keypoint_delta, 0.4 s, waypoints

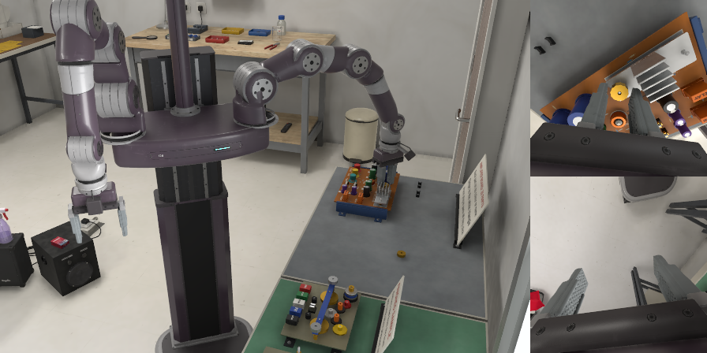R -401 692 1013, 0 100 0, 97 0 26, 94. L 406 861 1556, 0 100 0, -90 0 -45, 32. Base. Camera 938, -1 47 88, 100 1 0

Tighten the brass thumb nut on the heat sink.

R500500500500500500500500500 L499503498506500492495500509 B500500500
